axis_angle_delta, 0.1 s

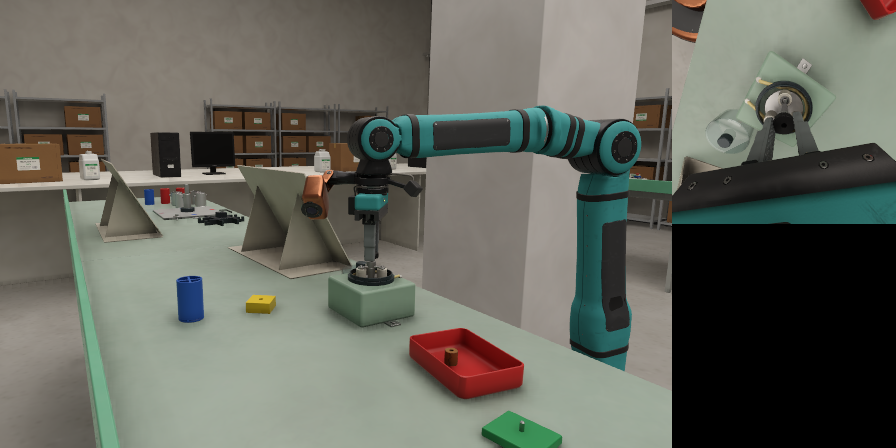R 649 -64 1025, 0 0 -100, 61 80 0, 26. Camera 1079 773 1248, -38 -91 -17, -92 39 0

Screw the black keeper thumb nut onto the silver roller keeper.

position: 0.0 0.0 -0.1; rotation: 0.00 0.00 -1.00 39.0; gripper: 1.7
